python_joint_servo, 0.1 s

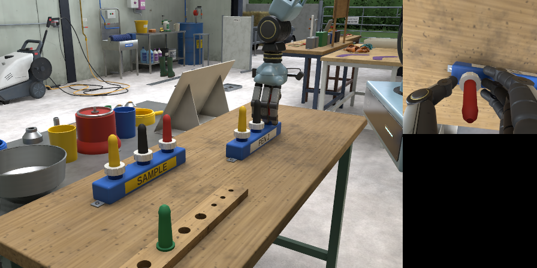R joints 71 37 23 120 -29 29 -103, 403 -440 77, 0 0 -100, 23 97 0, 53, tips 0 -40 176, 30 37 178, 0 37 178, -30 37 178. Torso joints 565. Base. Camera 349 837 425, 21 -93 -31, -98 -22 0
arm.servo_j([1.239, 0.644, 0.401, 2.090, -0.512, 0.501, -1.791])
arm.gripper.move(0.053)
arm.move_thumb(0.000, -0.040, 0.176)
arm.move_index(0.030, 0.037, 0.178)
arm.move_middle(0.000, 0.037, 0.178)
arm.move_ring(-0.030, 0.037, 0.178)
torso.move(0.565)
base.move(0.000, 0.000, 0.000)

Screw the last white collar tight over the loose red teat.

arm.servo_j([1.335, 0.674, 0.521, 2.089, -0.651, 0.539, -2.161])
arm.move_index(0.030, 0.036, 0.178)
